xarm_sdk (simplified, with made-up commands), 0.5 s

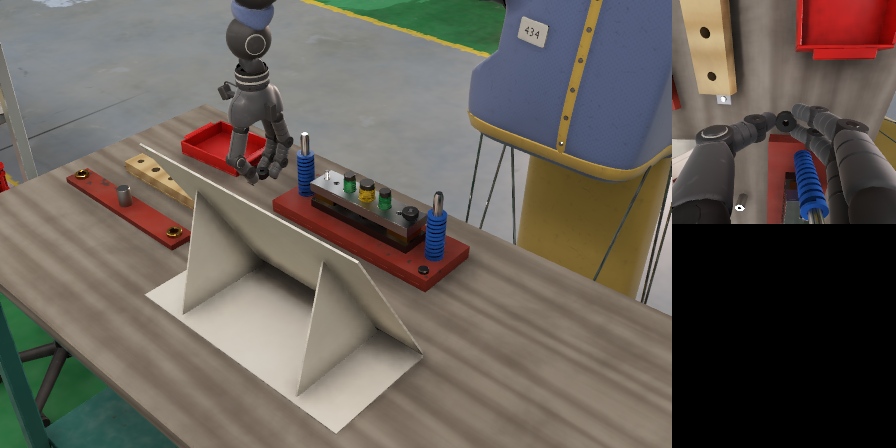R 596 -339 909, -1 0 -100, -100 -4 1, 18, tips 0 -21 176, 15 19 178, -15 19 178. Camera 1372 626 1651, -58 -57 -58, -70 72 -1
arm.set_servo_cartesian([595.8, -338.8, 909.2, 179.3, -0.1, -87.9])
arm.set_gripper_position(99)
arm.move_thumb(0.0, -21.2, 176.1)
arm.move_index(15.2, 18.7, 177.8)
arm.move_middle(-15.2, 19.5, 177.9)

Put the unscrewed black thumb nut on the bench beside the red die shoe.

arm.set_servo_cartesian([594.2, -341.2, 870.4, 179.7, -0.2, -87.9])
arm.set_gripper_position(14)
arm.move_thumb(0.0, -15.3, 174.7)
arm.move_index(15.2, 14.7, 176.4)
arm.move_middle(-15.2, 15.2, 176.1)
